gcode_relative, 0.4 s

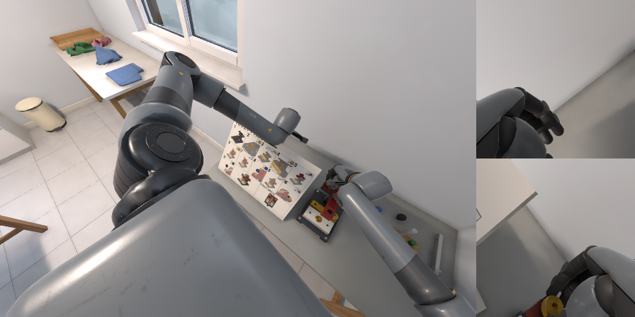R 584 36 931, 0 0 -100, 84 55 0, 19, tips 15 30 123, 25 66 124, 6 64 123, -13 41 62. L 576 320 976, -7 18 -98, -94 -34 1, 35, tips 16 -21 124, 26 -72 125, 6 -73 125, -13 -40 67. Base. Head 50 55. Camera 96 54 1534, 37 44 -82, 77 -64 0

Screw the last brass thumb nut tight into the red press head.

T1 G91 G1 X-0.5 Y1.0 Z0.0 A0.0 B0.0 C-27.2 S5.6
T1 M100 (thumb) -4.1 -24.4 9.2
T1 M100 (index) 0.9 12.7 4.1
T1 M100 (middle) 0.0 8.8 4.1
T2 G91 G1 X0.0 Y0.0 Z0.0 A0.0 B0.0 C0.0 S34.4
